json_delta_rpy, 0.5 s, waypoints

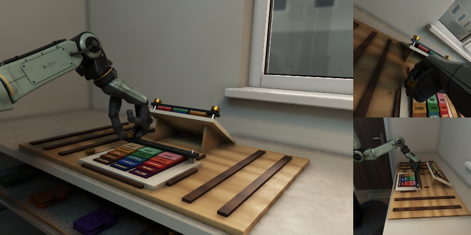R 559 -149 67, -2 -1 -100, 75 -66 -1, 24, tips 20 38 147, 31 79 150, 9 83 150, -13 48 76. Camera -167 -533 277, 93 31 -20, 32 -95 3

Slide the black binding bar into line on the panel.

{"arm": {"position": {"x": -4.1, "y": 0.8, "z": -4.7}, "rotation": {"roll": 0.5, "pitch": 0.8, "yaw": -14.1}, "grip": 0.09, "thumb": {"thumb_x": 0.0, "thumb_y": 0.1, "thumb_z": -0.4}, "index": {"index_x": -0.4, "index_y": -1.1, "index_z": -0.6}, "middle": {"middle_x": -0.7, "middle_y": -5.3, "middle_z": -0.9}, "ring": {"ring_x": 0.0, "ring_y": 0.0, "ring_z": -0.1}}}
